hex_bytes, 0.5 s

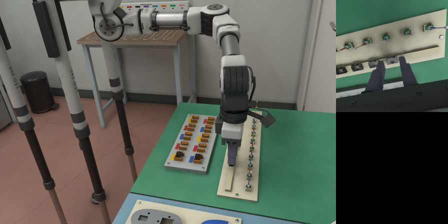R 135 506 619, 0 100 0, -29 0 -96, 29. Base. Camera 1346, -4 50 87, 100 8 0

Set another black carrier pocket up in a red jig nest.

8027FF88B800800800BB7800800800
